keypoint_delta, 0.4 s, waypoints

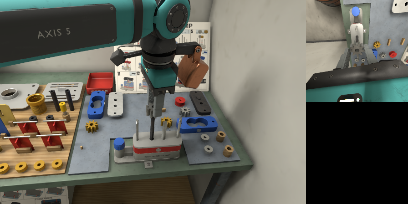R 21 320 384, 0 100 0, -30 0 95, 40. Camera 512, 3 63 78, 100 -5 0

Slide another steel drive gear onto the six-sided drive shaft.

R500548500498501508503500492
